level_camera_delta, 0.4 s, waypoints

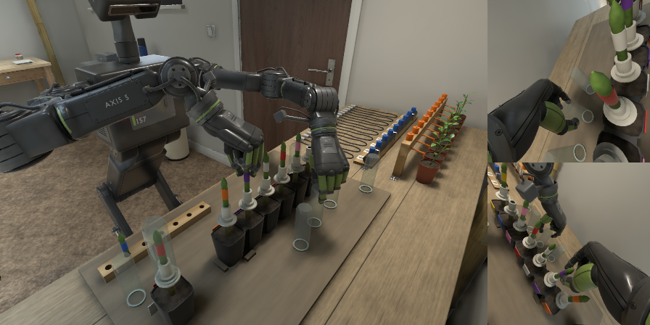R -4 302 474, 4 100 0, 98 -4 -21, 5, tips 15 33 125, 16 60 126, 6 45 66, -10 41 60, -21 40 54. L 171 406 528, 0 100 0, -5 0 100, 21, tips 15 -21 125, 15 -71 126, 7 -43 74, -10 -41 66, -21 -39 59. Base. Camera 520, -2 51 86, 100 3 0

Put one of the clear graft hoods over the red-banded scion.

R479454497500497500509t500494500i499506499m500500503r500499505l500499504 L500500501500500500484t500493498i501507498m500500497r500500497l500500498 B500500500
